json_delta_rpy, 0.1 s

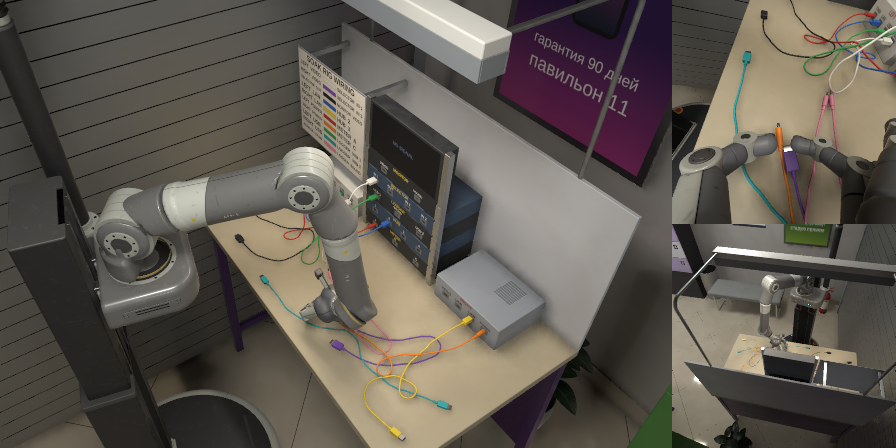R 475 21 42, -7 72 -69, 97 22 13, 15, tips 0 -20 158, 30 125 156, 0 18 160, -30 125 157. Camera 146 -994 1338, 25 68 -69, 94 -35 0

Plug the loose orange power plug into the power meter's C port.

{"arm": {"position": {"x": -0.6, "y": 0.0, "z": -1.0}}}
